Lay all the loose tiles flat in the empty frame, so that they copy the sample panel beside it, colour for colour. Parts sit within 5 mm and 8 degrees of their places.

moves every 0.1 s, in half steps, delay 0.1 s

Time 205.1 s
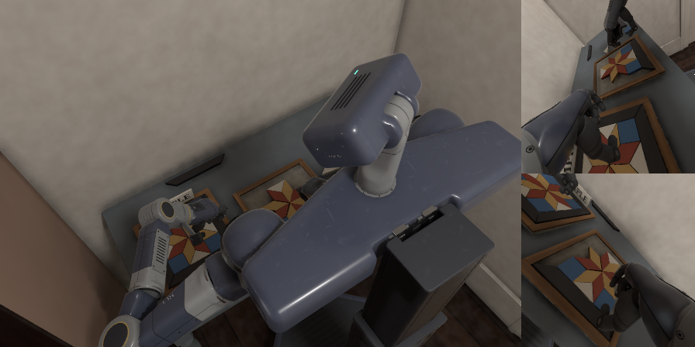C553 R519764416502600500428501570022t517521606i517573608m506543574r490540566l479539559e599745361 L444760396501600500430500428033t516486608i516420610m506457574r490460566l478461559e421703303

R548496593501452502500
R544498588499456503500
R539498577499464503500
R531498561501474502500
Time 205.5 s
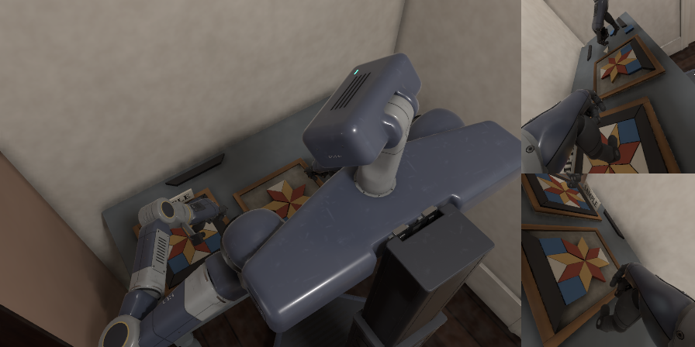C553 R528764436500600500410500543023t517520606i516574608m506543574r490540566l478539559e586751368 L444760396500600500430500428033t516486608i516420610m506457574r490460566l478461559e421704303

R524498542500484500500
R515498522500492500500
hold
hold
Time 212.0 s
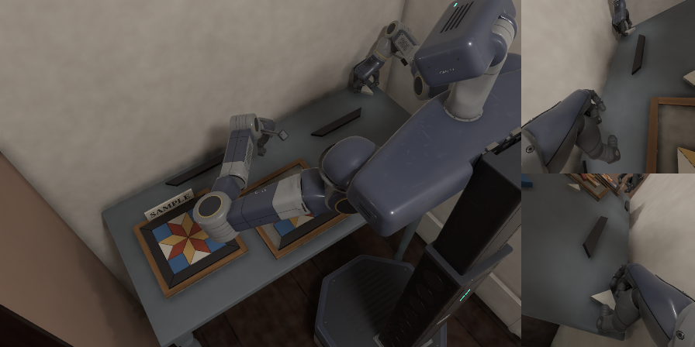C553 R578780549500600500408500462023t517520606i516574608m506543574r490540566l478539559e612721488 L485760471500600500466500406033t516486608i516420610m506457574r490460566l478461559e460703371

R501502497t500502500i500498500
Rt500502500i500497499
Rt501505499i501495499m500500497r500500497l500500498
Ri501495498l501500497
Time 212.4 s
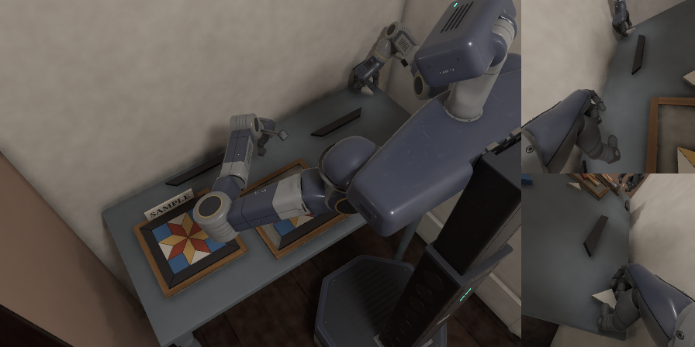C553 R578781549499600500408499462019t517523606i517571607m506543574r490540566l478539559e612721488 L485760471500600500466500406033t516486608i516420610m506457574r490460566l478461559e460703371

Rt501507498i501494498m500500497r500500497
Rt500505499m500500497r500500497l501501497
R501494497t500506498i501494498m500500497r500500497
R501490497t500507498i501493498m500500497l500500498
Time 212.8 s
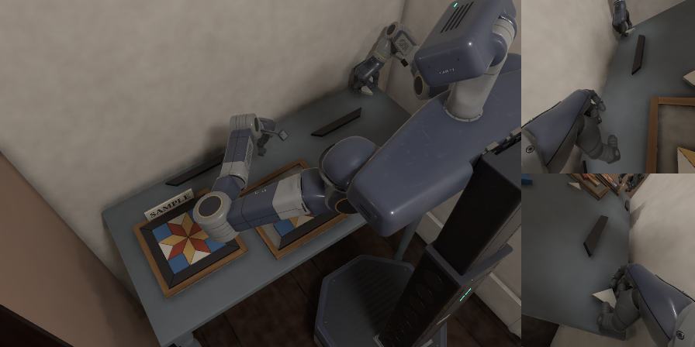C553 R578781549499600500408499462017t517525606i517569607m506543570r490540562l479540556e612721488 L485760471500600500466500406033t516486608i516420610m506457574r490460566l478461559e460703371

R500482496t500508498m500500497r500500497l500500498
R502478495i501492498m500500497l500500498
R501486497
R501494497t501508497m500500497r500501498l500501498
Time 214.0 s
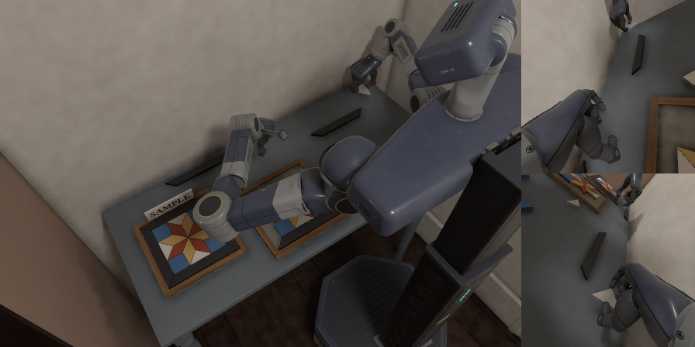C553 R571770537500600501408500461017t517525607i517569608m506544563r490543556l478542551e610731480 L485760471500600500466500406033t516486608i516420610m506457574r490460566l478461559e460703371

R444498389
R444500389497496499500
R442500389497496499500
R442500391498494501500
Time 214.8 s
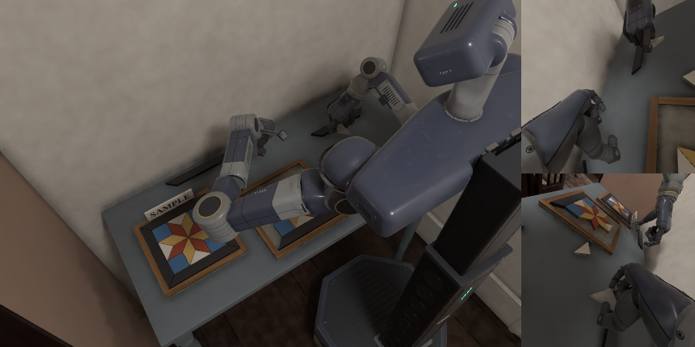C553 R546770489500600500411500455017t517525607i517569608m506544563r490543556l478542551e607750449 L485760471500600500466500406033t516486608i516420610m506457574r490460566l478461559e460703371

R444500391498496501500
R444498391498496501500
R444498391498496501500
R444498391499496503500
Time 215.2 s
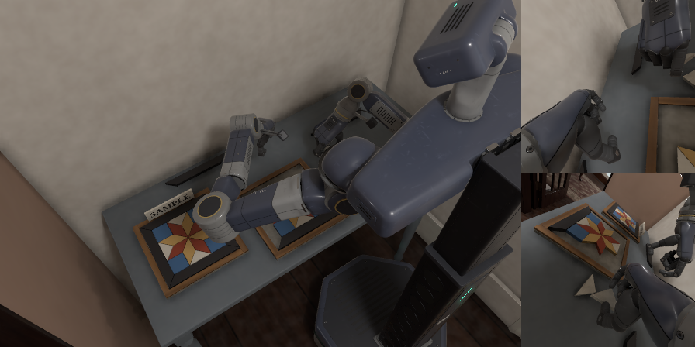C553 R533770464501600499412501452017t517525607i517569608m506544563r490543556l478542551e608752441 L485760471500600500466500406033t516486608i516420610m506457574r490460566l478461559e460703371

R446500394501496502500
R447502398500496500500
R455506412
R465510430499498503500
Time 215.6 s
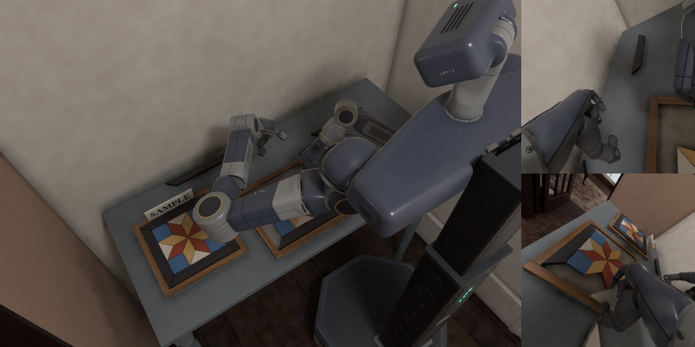C553 R520770442501600499414501450017t517525607i517569608m506544563r490543556l478542551e607753438 L485760471500600500466500406033t516486608i516420610m506457574r490460566l478461559e460703371

R479516455
R491518476
R498512490
hold
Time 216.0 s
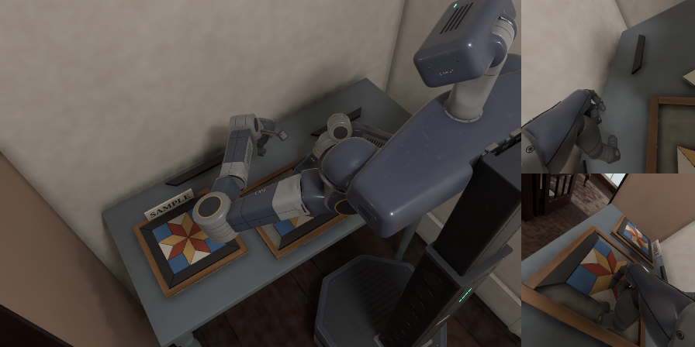C553 R516774433500600499414500449017t517525607i517569608m506544563r490543556l478542551e606753436 L485760471500600500466500406033t516486608i516420610m506457574r490460566l478461559e460703371

hold
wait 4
R504500500
hold
R503500501
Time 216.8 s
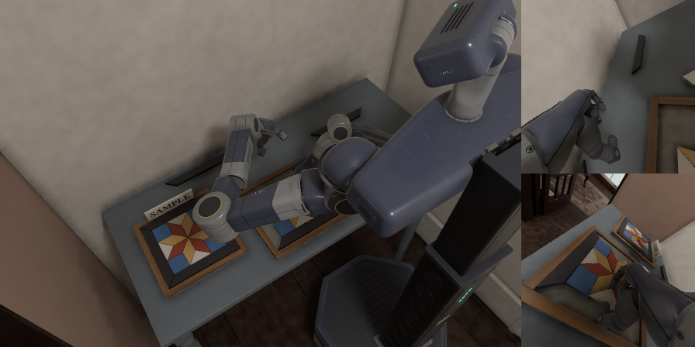C553 R516774433500600499414500449017t517525607i517569608m506544563r490543556l478542551e606753436 L485760471500600500466500406033t516486608i516420610m506457574r490460566l478461559e460703371

hold
hold
R503504501500496500500
R504508500t499508497i501491496m500501500
R504508499502496499500
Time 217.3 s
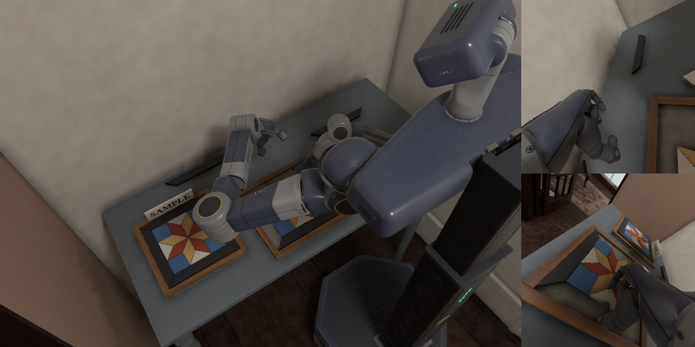C553 R516775433500600499414500448017t517525607i517569608m506544563r490543556l478542551e606753436 L485760471500600500466500406033t516486608i516420610m506457574r490460566l478461559e460703371

R501508497
R499506498500500500500
R497504499
R497502497
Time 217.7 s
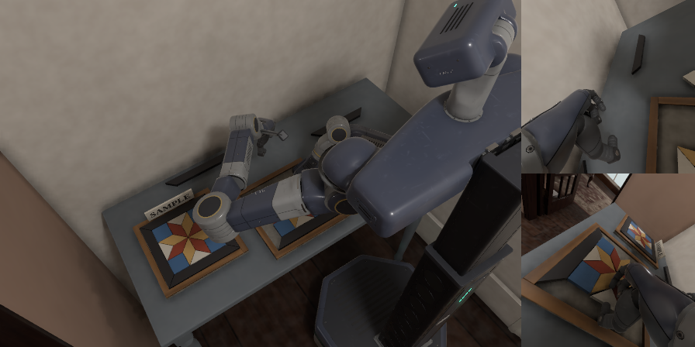C553 R516777433501600500415500447017t516525607i517569608m506545563r490543556l478542551e606753436 L485760471500600500466500406033t516486608i516420610m506457574r490460566l478461559e460703371

Rt500506498i501494497
Rt500502499i500498499
Rt500499500i500501500
Rt500498500i500502500
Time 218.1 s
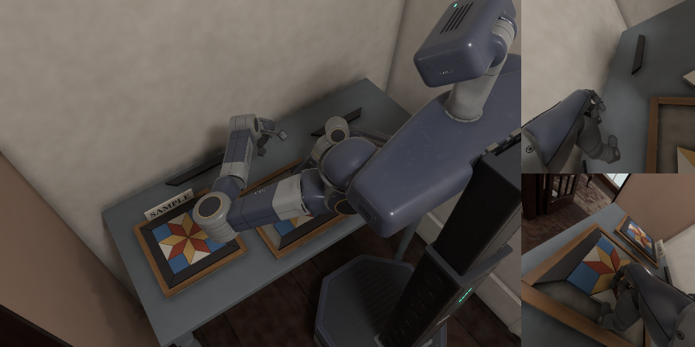C553 R515777433501600499415500447017t516525607i517569608m506545563r490543556l478542551e606753436 L485760471500600500466500406033t516486608i516420610m506457574r490460566l478461559e460703371

Rt500497500i500503500
Rm500499503r500499502l500499501
Rm500499506r500496504l500500503
Rr500499505l500499504
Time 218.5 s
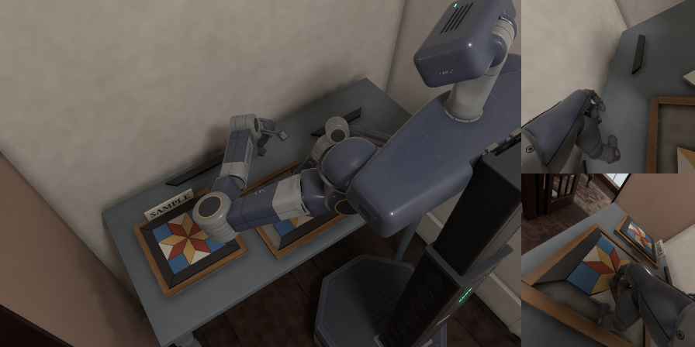C553 R515777433501600499415500447021t516522606i517572608m506545563r490543556l478542551e606753436 L485760471500600500466500406033t516486608i516420610m506457574r490460566l478461559e460703371

Rt501500500m500500506r500499503l501497504
Rm500500505r500501505l501498505
Rm500499505
R502496499
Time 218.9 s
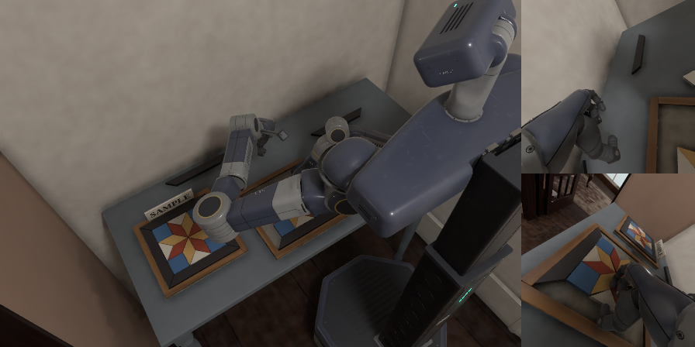C553 R515777433501600499415500447021t517522606i517572608m506544571r490541561l478539556e606753436 L485760471500600500466500406033t516486608i516420610m506457574r490460566l478461559e460703371

R502478499r500500502l500500502
R503456501
R503426503r500499501
R505400507t499497500i499504500r500499501
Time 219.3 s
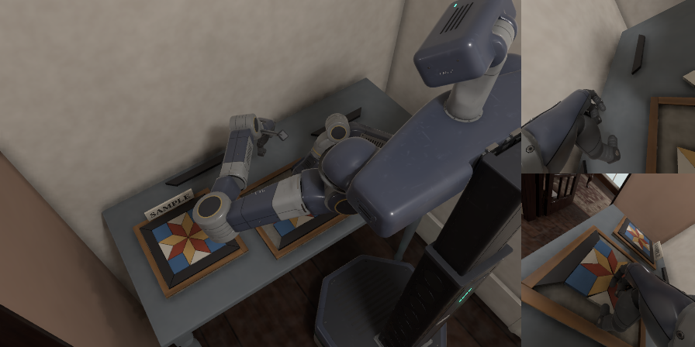C553 R515772433501600499415500447021t517522607i517572608m506543574r490541565l478539559e604752437 L485760471500600500466500406033t516486608i516420610m506457574r490460566l478461559e460703371

R509386512t498489507i498512509
R512380521t499485514i498520518
R517380530500498500500t501483516
R522384541t501488511e436458539
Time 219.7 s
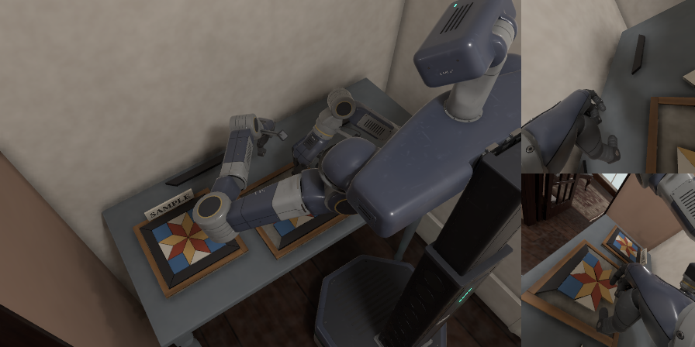C553 R516749436500600500415500447036t515513613i515584618m506543574r490540566l478539560e594747443 L485760471500600500466500406033t516486608i516420610m506457574r490460566l478461559e460703371

R528392553t500495505e445452548
R533400567t500499501e469444582 L506498498500498500500
R541416583t500499500e506440615 L521500499e498494505
R548434595t499498500e537442623 L544502497500496500500
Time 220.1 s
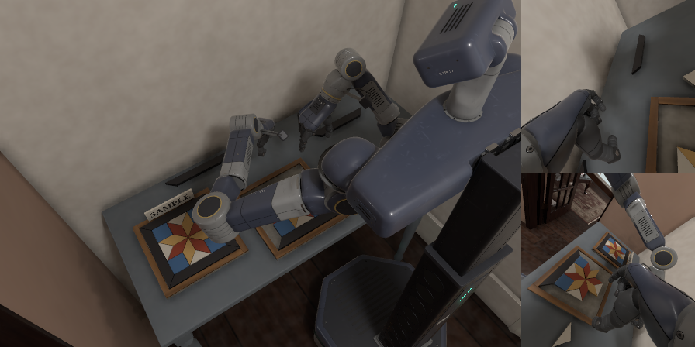C553 R522725447500600500415500447051t516502624i515593626m506543574r490540566l478539560e583737456 L485760471500600500467500406033t516486608i516420610m506457574r490460566l478461559e460703371

R554454604e555450603 L575506496498490501500
R555470608e566458584 L602510492498486501500
R556482609500498500500e579460575 L620510490500482500500
R556492609e592458568 L626510489500478500500e527560550
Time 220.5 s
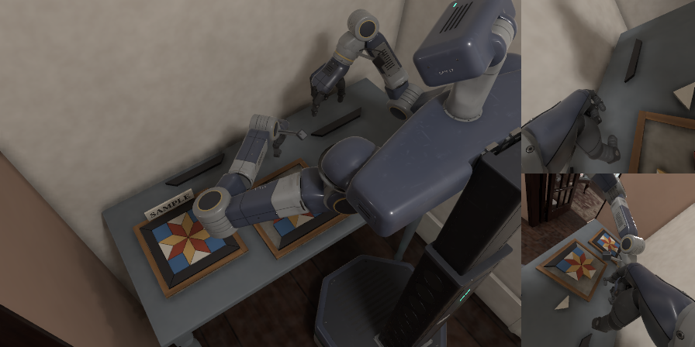C553 R532714470500600500415500447053t515500624i515593626m506543574r490540566l478539560e594726479 L500761470500600499473499404033t516486608i516420610m506457574r490460566l478461559e460703375

R556498611e599452559 L629510492500476500500e541576564
R556500611e598446551 L629510492501474502500e552574577
R556500609501500502500e593436542 L629510491501474502500e564570585
R552500605e583432535 L627510491502474499500e577564591
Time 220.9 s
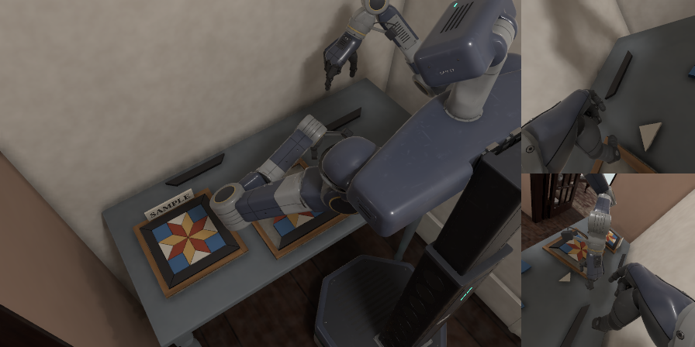C553 R544713494501600500416500446053t515500624i515593626m506543574r490540566l478539560e615715492 L528764468500600499490499400033t516486608i516420610m506457574r490460566l478461559e468717388

R544498590e558440523 L627512491502474499500e591556594
R538498573e528460513 L626512489500474500500e603546594
R525498550 L624512488500476500500e613536586
R516500530 L622514489500480500500e615524575
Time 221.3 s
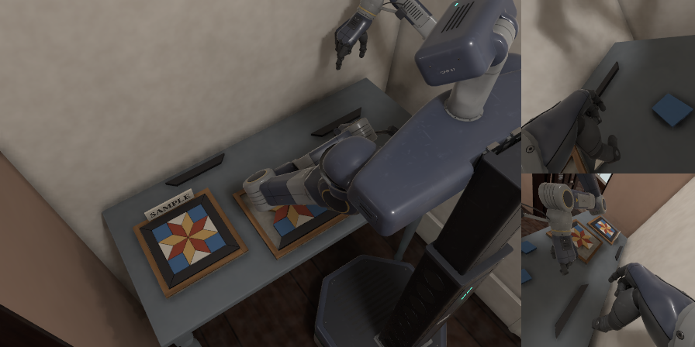C553 R554713515500600500416500446053t515500624i515593626m506543574r490540566l478539560e628703497 L555766467500600500510500401033t516486608i516420610m506457574r490460566l478461559e487730408

R507498514 L605518489500484500500e602514556
L584522490500490500500
L553526493502494499500
L526526495502496499500
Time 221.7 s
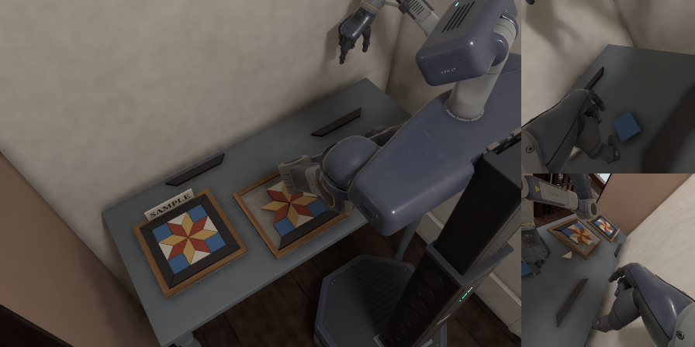C553 R557714520500600500416499446053t515500624i515593626m506543574r490540566l478539560e628702498 L578771465500600499523499403033t516486608i516420610m506457574r490460566l478461559e509734420

L509516497
hold
hold
L501498497500500500500
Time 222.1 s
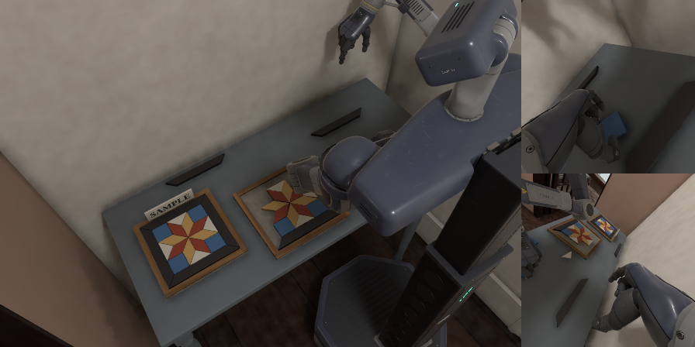C553 R556713520500600500416500446053t515500624i515593626m506543574r490540566l478539560e628702498 L582774465500600500525500403033t516486608i516420610m506457574r490460566l478461559e513735421

hold
hold
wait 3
R496498495 L497498497
R495498493
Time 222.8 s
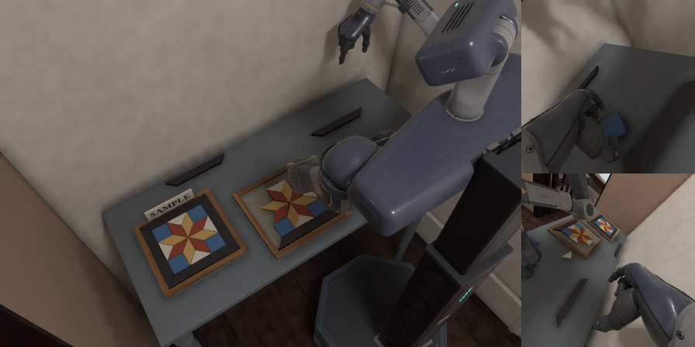C553 R557714520500600500416500446053t515500624i515593626m506543574r490540566l478539560e628702498 L582774465500600500525500403033t516486608i516420610m506457574r490460566l478461559e513735421

hold
hold
hold
L499510498
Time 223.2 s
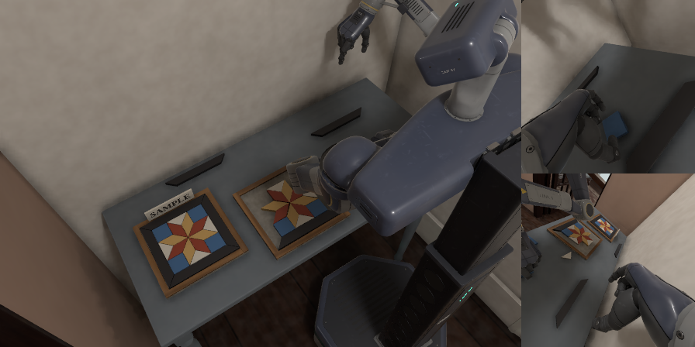C553 R556713519500600500416500446053t515500624i515593626m506543574r490540566l478539560e628702498 L582774465500600500525500403033t516486608i516420610m506457574r490460566l478461559e513735421

L499522498
L499526498
L499522498
L499516498
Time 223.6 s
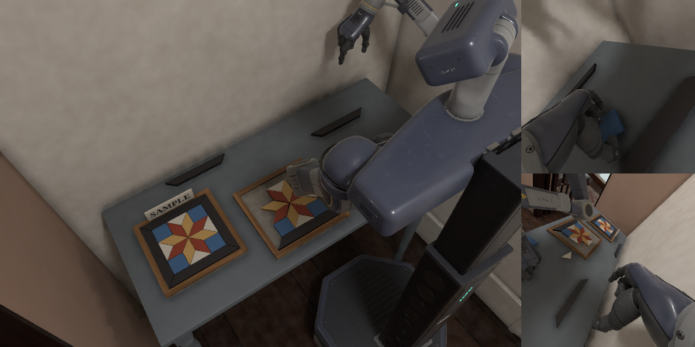C553 R556713519500600500416500446053t515500624i515593626m506543574r490540566l478539560e628702498 L582779465500600500525500403033t516486608i516420610m506457574r490460566l478461559e513736419

L499510496t500499499i499501499
L499506496t500496499i500503499m500500499
Lt500498499i500502498m500500501
L499500498t500497500i500503500m500500499
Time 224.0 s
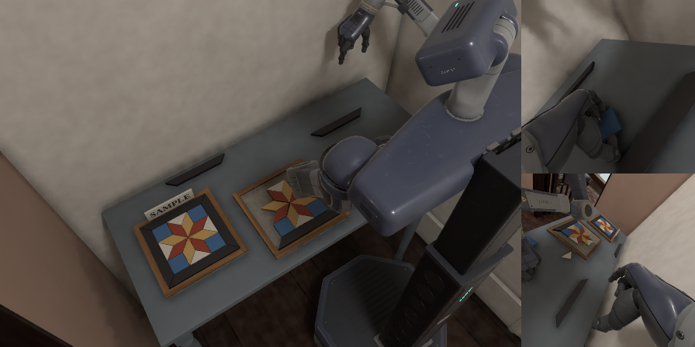C553 R556713519500600500416500446053t515500624i515593626m506543574r490540566l478539560e628702498 L582781464500600500525500403030t516484608i516422609m506456574r490460566l478461559e512737418

Lt501495499i501505499m500500497r500500497l501500497
Lt501492499i501507499
Lm500500497
L499496498t501493498i501506498m500500497r500500497l500500498
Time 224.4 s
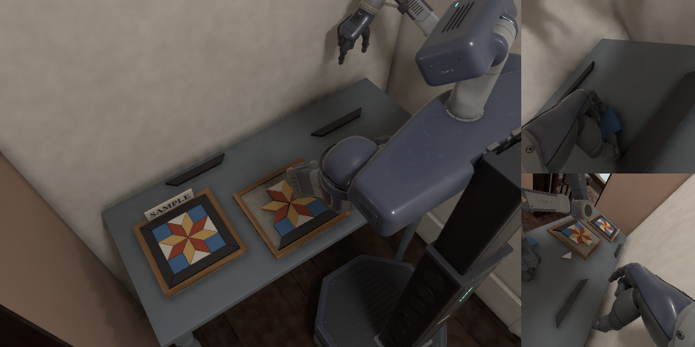C553 R556713519500600500416500446053t515500624i515593626m506543574r490540566l478539560e628702498 L582781464500600500525500403027t516482607i516424608m506456571r491460563l479461557e512737418

L499492498t501495498i501504498m500500497l500500498e496494508
L499484498t500495498i501505498m500500497l500499498e497492510
L501480497r499499498e498492507
L501486497
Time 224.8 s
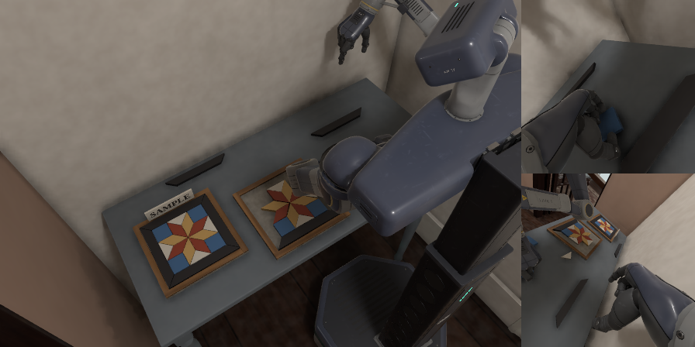C553 R556713519500600500416500446053t515500624i515593626m506543574r490540566l478539560e628702498 L581779465500600500525500403027t517482607i516424608m506456568r491460561l479460554e512736419

Lt500493498i501507498m500499498l500499499
Lr500499498
L499498498t500492498i501508497m500499498l500499498
L497494497
L492480496i501509497m500500498r500499498l500500498
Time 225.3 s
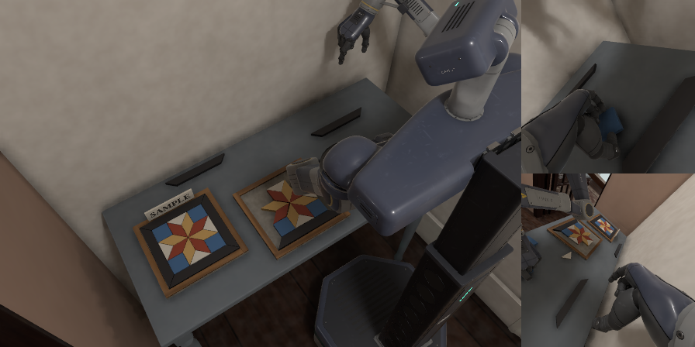C553 R556713519500600500416500446053t515500624i515593626m506543574r490540566l478539560e628702498 L582778465500600500525500403027t517482607i517424608m506455566r490459558l478459553e512736420

L480468492499498498500
L448464485501494497500
L415470478501490497500e433504459
L393482471499488498500e416502440
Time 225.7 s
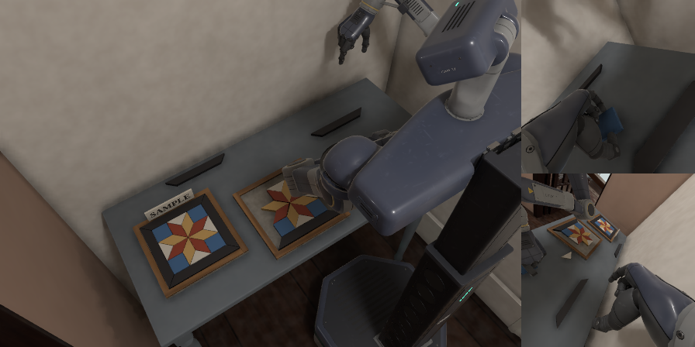C553 R556713519500600500416500446053t515500624i515593626m506543574r490540566l478539560e628702498 L576772463501600500526500404027t517482607i516424608m506455564r490458557l478459551e508736417

L382494469499488498500e409498423
L379500468502486499500e409490410
L377500469502486499500e410478408
L379498468499486498500e415464404
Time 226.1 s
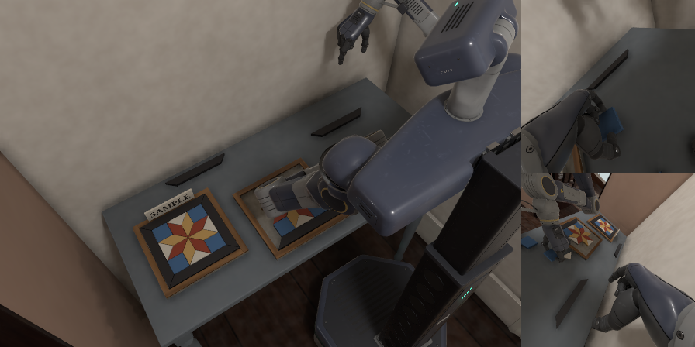C553 R556713519500600500416500446053t515500624i515593626m506543574r490540566l478539560e628702498 L551770457503600501536500407027t517482607i516424608m506455564r490458557l478459551e489735401

L379500468499486498500e422452399
L380500470501486497500e433444395
L386502470499488498500e446442396
L403504474500490500500e463448411
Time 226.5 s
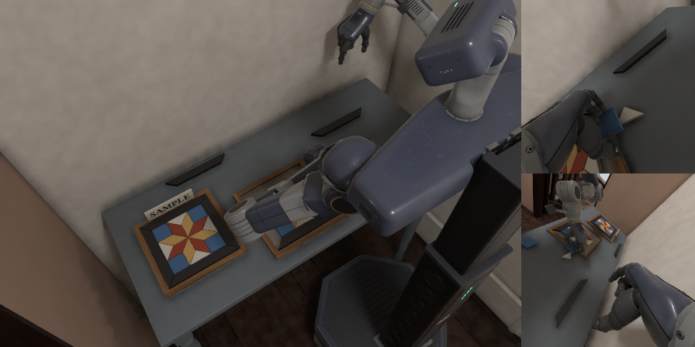C553 R556713519500600500416500446053t515500624i515593626m506543574r490540566l478539560e628702498 L525770451505600502545500411027t517482607i516424608m506455564r490458557l478459551e472725378

L422510480500492500500e476456430
L448516487500494500500
L472518493
L490512495
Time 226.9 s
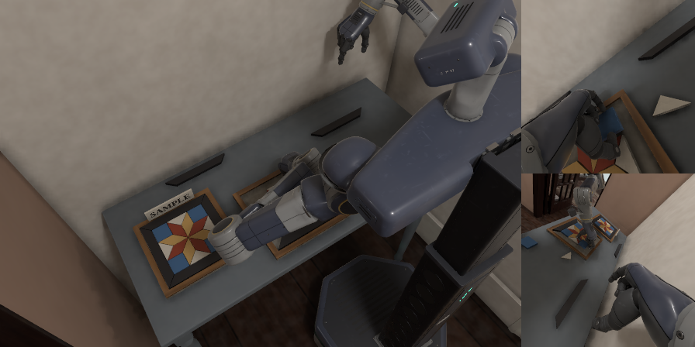C553 R556713519500600500416500446053t515500624i515593626m506543574r490540566l478539560e628702498 L508773447505600503550500414027t517482607i516424608m506455564r490458557l478459551e466716363

hold
hold
hold
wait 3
L503500501
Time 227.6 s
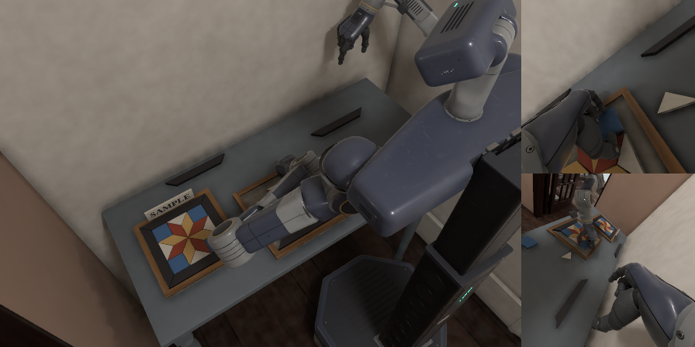C553 R556713519500600500416500446053t515500624i515593626m506543574r490540566l478539560e628702498 L506774446505600503551500414027t517482607i516424608m506455564r490458557l478459551e466716361

hold
hold
hold
L501502497504502499500
L500508496503502497500
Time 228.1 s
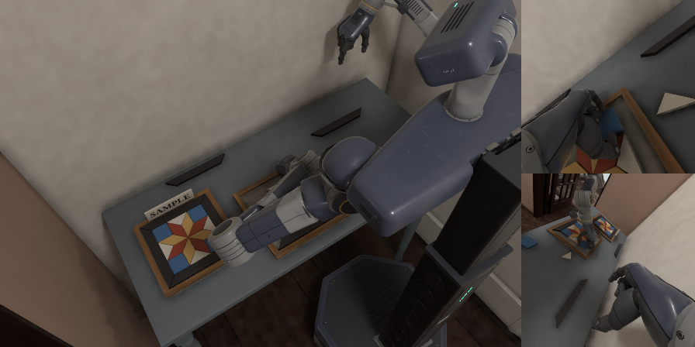C553 R556713519500600500416500446053t515500624i515593626m506543574r490540566l478539560e628702498 L506774447505600503551500414027t517482607i516424608m506455564r490458557l478459551e466716362

L500510496
L501508497502500499500
L500506496
L500504494
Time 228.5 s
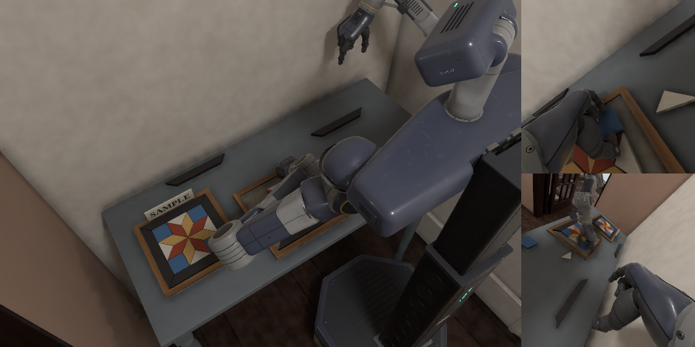C553 R556713519500600500416500446053t515500624i515593626m506543574r490540566l478539560e628702498 L507776446507600504550500413027t517482607i516424608m506455564r490458557l478459551e467716359

L500500494
L500500496t499494498i501507498m500500499r500499499
Lt499498499i500502499
L501500497t500501500i500499500m500500501r500501500
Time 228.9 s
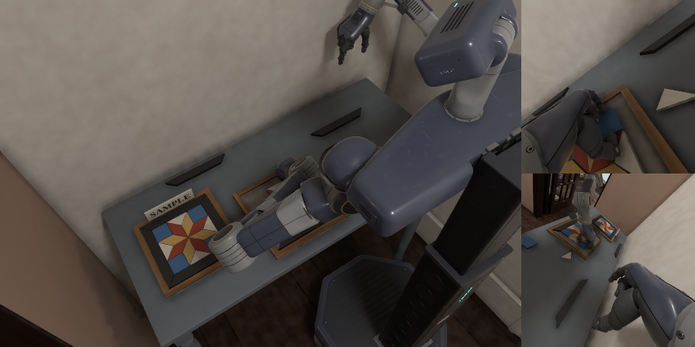C553 R556713519500600500416500446053t515500624i515593626m506543574r490540566l478539560e628702498 L506777445507600505550501413027t517482607i516424608m506455564r490458556l478459551e467716358

Lt500502501i500498500m500500501r500501501
Lt500503501i500498500
hold
Lt499502500
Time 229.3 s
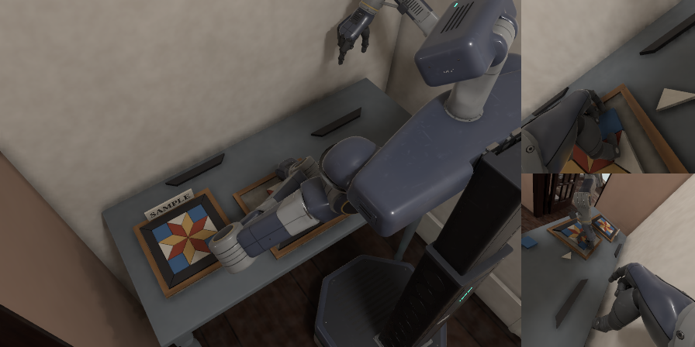C553 R556713519500600500416500446053t515500624i515593626m506543574r490540566l478539560e628702498 L506777445507600505550501413029t516483607i516422608m506455564r490458557l478459551e467716358

hold
Lt500501501
Lt500501501
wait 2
L505484502
L511470513t501502501
L529466543t501501500m500501503r500500502l501501502e499516566
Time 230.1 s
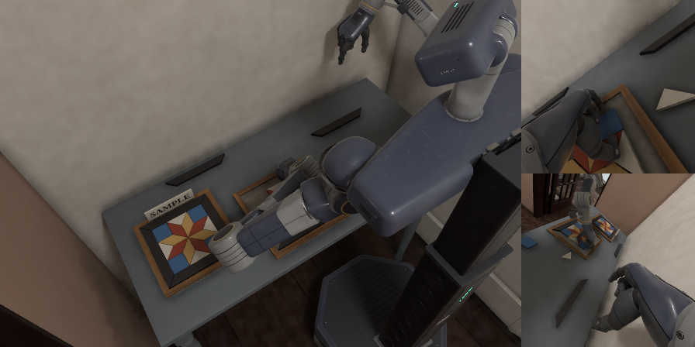C553 R556713519500600500416500446053t515500624i515593626m506543574r490540566l478539560e628702498 L507776446507600504550500413031t516484608i516422608m506455564r490458557l478459551e467716359

L547472570499500503500t500497499i500504500m500501510r500502509l501502509e511534609
L563484590497500503500t500495498i500505500m500501510l501502508e529544634
L571496599497500503500e543540640
L574500601499498503500t500497499i500505500e553524638
